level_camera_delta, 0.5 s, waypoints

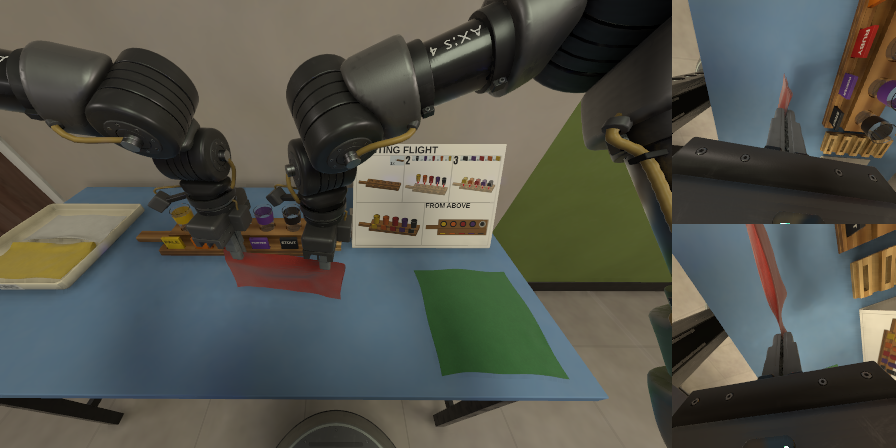R -20 350 269, -1 100 0, 14 0 99, 2. L -198 350 294, 0 100 0, 13 0 99, 2. Base. Head 0 43. Camera 1345, 0 68 73, 100 0 0

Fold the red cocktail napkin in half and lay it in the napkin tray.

R500499500500500500498 L500499499500500500498 B500500549 E499500
